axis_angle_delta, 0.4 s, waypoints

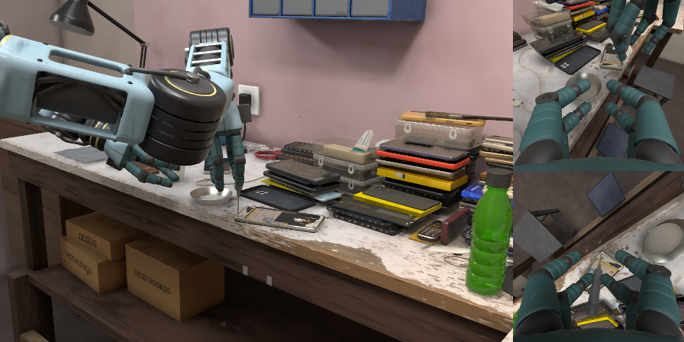R 528 -203 792, 3 -14 -99, 55 83 -10, 44, tips 19 -30 131, 19 30 131, -19 10 129, -19 -14 131. L 514 -62 777, 52 -74 -42, -82 -57 0, 20, tips 19 18 131, 19 -18 131, -19 -18 131, -19 18 131. Camera -100 -897 1070, 68 68 -27, 71 -71 1

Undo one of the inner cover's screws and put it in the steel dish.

right position: 0.0 0.0 -0.4; gripper: 4.4; index: 0.0 0.0 0.0; middle: 0.0 -1.5 -0.7; ring: 0.0 1.8 -0.8
left position: 0.0 0.0 0.0; gripper: 2.0; thumb: 0.0 0.0 -0.1; index: 0.0 0.0 -0.1; middle: 0.0 0.0 -0.1; ring: 0.0 0.1 -0.1
